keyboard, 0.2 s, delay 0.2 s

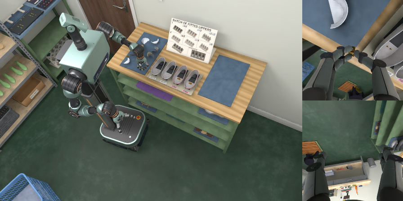R -395 1560 701, 34 93 -13, 58 -10 81, 126, tips 0 -75 146, 12 74 147, -12 74 147. L -298 1653 1276, 0 100 -1, 100 0 0, 3, tips 0 11 145, 12 -9 146, -12 -9 147. Base. Camera 1726, -12 86 49, 99 14 0

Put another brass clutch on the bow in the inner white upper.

L> d50 r2 s13 k1 q13 j2 x3
